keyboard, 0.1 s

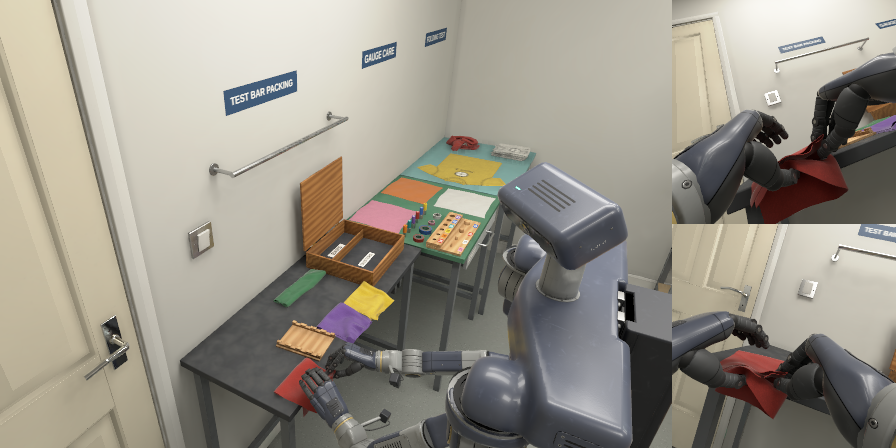R -7 1009 964, -78 62 -10, -61 -71 36, 0, tips 15 37 125, 21 50 126, 4 48 125, -12 47 122, -28 49 109. L -41 1001 919, -46 36 81, 35 91 -21, 48, tips 15 -15 125, 21 -79 125, 4 -79 125, -12 -79 121, -27 -81 109. Base. Camera 1831, 1 48 88, 100 -1 0

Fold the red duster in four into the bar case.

-
